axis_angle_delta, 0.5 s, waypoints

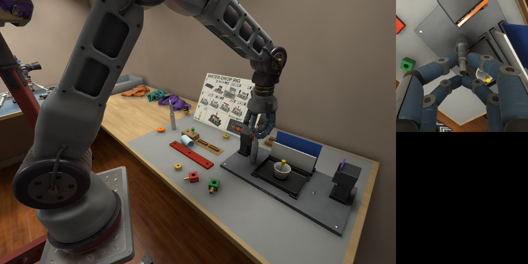R 887 41 938, 1 0 -100, 97 -25 1, 8, tips 19 -11 145, 18 13 146, -18 4 146, -18 -6 145. Base. Camera 489 -401 1291, 30 80 -52, 92 -38 -6

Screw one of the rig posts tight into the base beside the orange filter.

position: -1.3 1.6 0.0; rotation: 0.01 0.00 -1.00 69.6; gripper: 0.0; thumb: 0.0 1.9 -1.0; index: 0.0 -3.0 -1.7; middle: 0.0 -2.9 -1.9; ring: 0.0 2.9 -1.8
base: 0.0 0.0 0.0
